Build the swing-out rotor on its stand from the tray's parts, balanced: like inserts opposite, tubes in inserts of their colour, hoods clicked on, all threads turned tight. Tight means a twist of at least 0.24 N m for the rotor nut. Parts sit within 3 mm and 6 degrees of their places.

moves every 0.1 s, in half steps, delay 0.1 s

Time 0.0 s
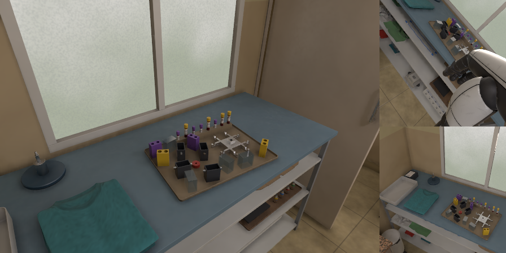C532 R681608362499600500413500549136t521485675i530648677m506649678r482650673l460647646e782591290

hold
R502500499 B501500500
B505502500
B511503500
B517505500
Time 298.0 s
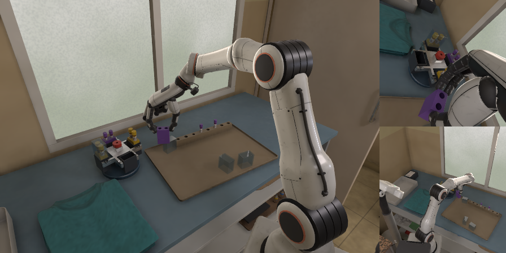C532 R475634461498600500400498491045t521533676i534599678m509599678r486560580l469559573e555544381

R440476453497464501500
R440478453497464501500
R440478453497462501500
R438480452497462501500
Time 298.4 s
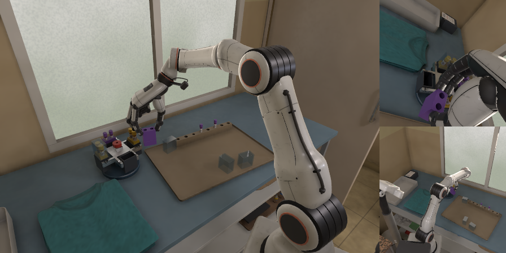C532 R462630451498600499407498464045t521533676i534599678m509599678r486560580l469559573e548548384

R438486452497464501500
R440498456497466501500
R447510460499468502500
R466522472499478502500
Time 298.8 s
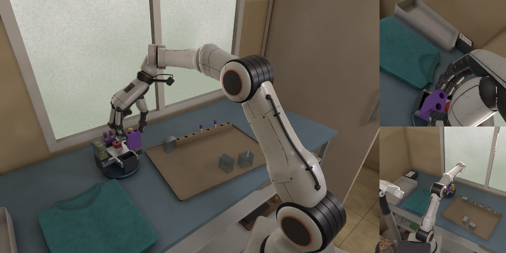C532 R449627441499600498420498440045t521533676i534599678m509599678r486560580l469559573e538555387

R483526485497490501500
R497518493
R501504498
Rt503522495r500502499
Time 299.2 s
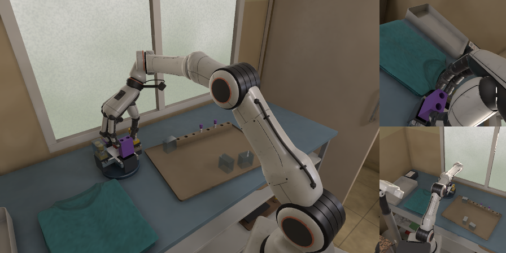C532 R443632437499600497427497431045t521533676i534599678m509599678r486560580l469559573e533559389

hold
hold
hold
R503498499
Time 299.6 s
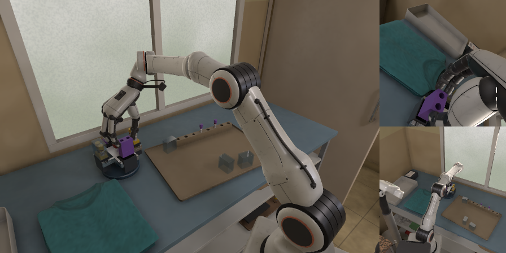C532 R444632437499600497427497432045t522532676i534599678m509599677r486561579l469559573e533559389

R504500500
hold
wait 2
R501500498
R498504499501498498500
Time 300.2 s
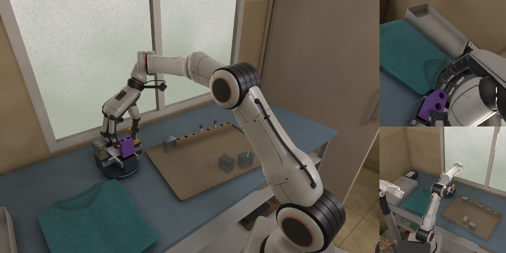C532 R444632438499600497427497432045t522532676i534599678m509599677r486561579l469559573e533559389

R497508501499498497500
R500508500
R503508499
R501508498
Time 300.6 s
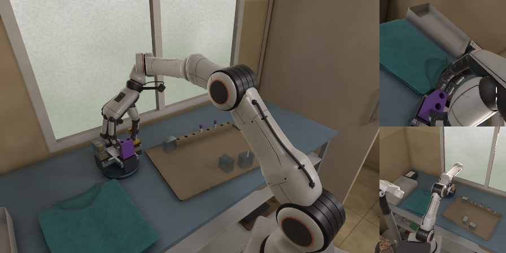C532 R443634438500600496428498431045t522532676i534599678m509599677r486561579l469559573e532561390

R501510498
R501508498
hold
hold
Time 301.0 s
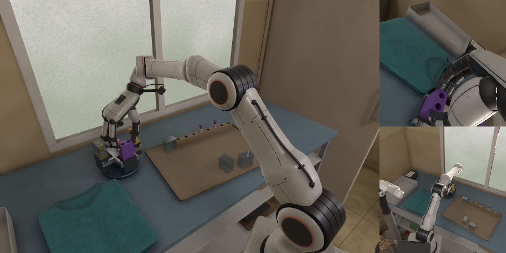C532 R443637438500600496428498431045t522532676i534599678m509599677r486561579l469559573e532561390

R503504499
R503512499
R503524499
R504534498
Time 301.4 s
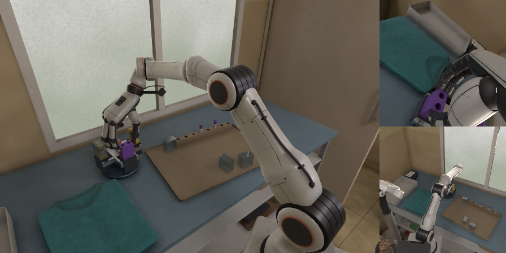C532 R443640438500600497428498431045t522532676i534599678m509599677r486561579l469559573e532562390

R504540498
R501536498
R501528498
R501516498t501517497i499491498m499493498
